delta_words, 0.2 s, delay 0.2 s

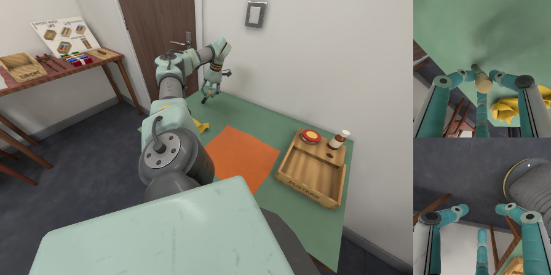R 434 304 -384, 0 100 0, -59 0 80, 54, tips 0 -35 146, 30 17 147, -30 17 147. L 12 433 742, -20 97 15, 77 25 -59, 27, tips 0 23 146, 17 -10 145, -19 -11 146. Base. Head 73 47. Camera 520, 0 73 68, 100 0 0

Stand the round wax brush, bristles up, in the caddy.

R right 0 tipaway 0 close 1t500499500i500500500m500499500 L left 3 up 1 away 2 close 16t500498500i497502500m503501500 B500500500
